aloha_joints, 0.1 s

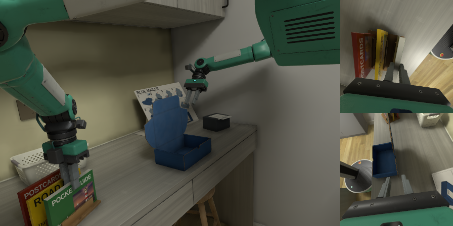R joints 66 32 -79 65 112 -70 -82, 682 -137 210, -14 62 -77, 97 24 1, 31. L joints 53 72 -84 95 75 -62 -32, 489 497 109, -1 0 -100, -85 -52 0, 14. Torso joints 782. Base. Camera -140 622 412, 78 -59 -22, -62 -78 -8
[0.930, 1.251, -1.472, 1.662, 1.301, -1.090, -0.552, 0.12, 1.157, 0.563, -1.381, 1.139, 1.956, -1.213, -1.438, 0.28, 0.782, 0.000, 0.000, 0.000]

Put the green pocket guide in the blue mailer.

[0.941, 1.264, -1.464, 1.681, 1.309, -1.111, -0.551, 0.08, 1.156, 0.564, -1.381, 1.141, 1.956, -1.212, -1.438, 0.28, 0.783, 0.000, 0.000, 0.000]
